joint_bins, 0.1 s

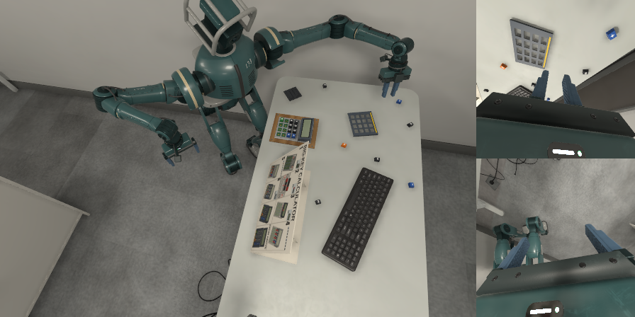R joints 26 113 -15 133 -67 85 -146, 277 -365 187, 0 0 -100, 0 -100 0, 110. L joints 97 79 -88 68 100 -82 -36, 480 572 154, 30 -15 -94, 43 90 -1, 28. Torso joints 265. Base. Camera 895 -316 1134, -45 13 -88, 49 87 -12

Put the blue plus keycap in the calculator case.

128 128 128 128 128 128 128 255 122 126 127 115 123 139 149 66 128 128 128 128
